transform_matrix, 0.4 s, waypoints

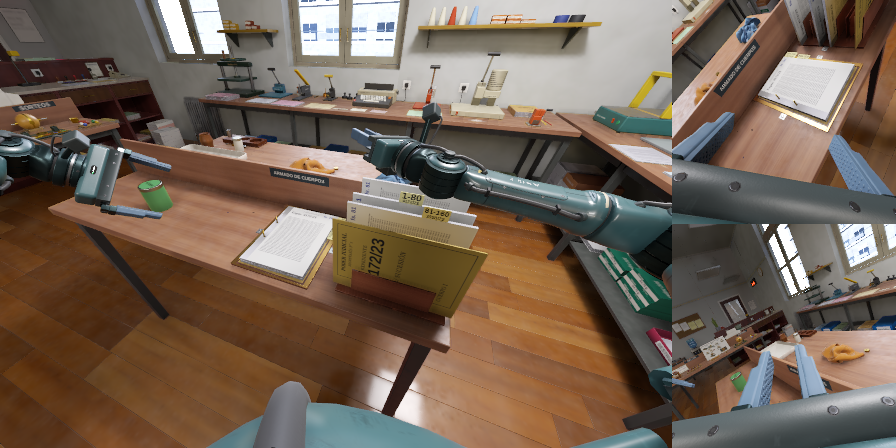R 620 -163 348, 91 42 8, 42 -89 -19, 26. L 637 302 243, 31 -76 -58, -82 9 -56, 110. Base. Head -10 38. Camera 114 -15 507, 78 -13 -62, -17 -99 0
right matrix: 0.009 0.423 0.906 0.620 -0.210 -0.885 0.415 -0.163 0.978 -0.194 0.080 0.348; gripper: 0.026
left matrix: -0.474 -0.824 0.310 0.637 -0.649 0.088 -0.756 0.302 0.596 -0.559 -0.577 0.243; gripper: 0.110
base: 0.000 0.000 0.000
head: -0.172 0.665

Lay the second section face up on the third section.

right matrix: 0.058 0.631 0.773 0.582 -0.056 -0.771 0.634 -0.308 0.997 -0.080 -0.009 0.331
left matrix: -0.473 -0.824 0.310 0.637 -0.649 0.088 -0.755 0.302 0.595 -0.559 -0.577 0.243
